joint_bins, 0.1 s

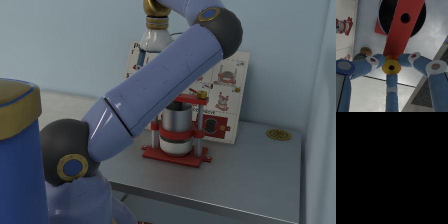R joints -121 -59 -80 90 -59 99 -120, 515 -67 214, 0 0 -100, -91 41 0, 22, tips 0 -20 146, 16 9 146, -16 9 146. Torso joints 542. Base. Camera -443 -235 510, 92 13 -37, 15 -99 3

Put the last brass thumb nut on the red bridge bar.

128 127 127 129 127 127 128 13 128 128 128 128 128 128 128 128 128 128 128 128 128
